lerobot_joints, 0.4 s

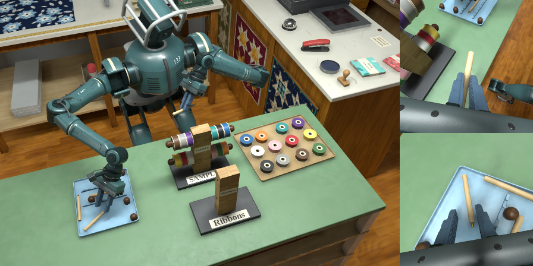R joints 112 58 -119 91 -114 83 98, 545 -461 53, 27 -51 -82, -89 -46 -1, 32. L joints 84 28 -53 128 -94 85 13, 344 -17 192, 25 -60 -76, -97 -17 -19, 11. Torso joints 238. Base. Camera 1358 -483 1219, -61 32 -73, 47 88 -1
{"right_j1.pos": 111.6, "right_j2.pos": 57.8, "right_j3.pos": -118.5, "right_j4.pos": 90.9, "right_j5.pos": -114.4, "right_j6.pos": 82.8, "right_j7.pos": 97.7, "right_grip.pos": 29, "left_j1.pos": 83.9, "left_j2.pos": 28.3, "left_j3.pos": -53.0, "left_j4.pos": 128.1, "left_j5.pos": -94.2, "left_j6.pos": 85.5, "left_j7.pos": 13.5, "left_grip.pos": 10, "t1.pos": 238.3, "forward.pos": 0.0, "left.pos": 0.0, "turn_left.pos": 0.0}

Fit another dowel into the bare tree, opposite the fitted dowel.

{"right_j1.pos": 111.0, "right_j2.pos": 57.7, "right_j3.pos": -118.5, "right_j4.pos": 89.7, "right_j5.pos": -114.3, "right_j6.pos": 83.3, "right_j7.pos": 98.9, "right_grip.pos": 29, "left_j1.pos": 83.9, "left_j2.pos": 28.3, "left_j3.pos": -53.0, "left_j4.pos": 128.1, "left_j5.pos": -94.2, "left_j6.pos": 85.5, "left_j7.pos": 13.5, "left_grip.pos": 0, "t1.pos": 238.3, "forward.pos": 0.0, "left.pos": 0.0, "turn_left.pos": 0.0}
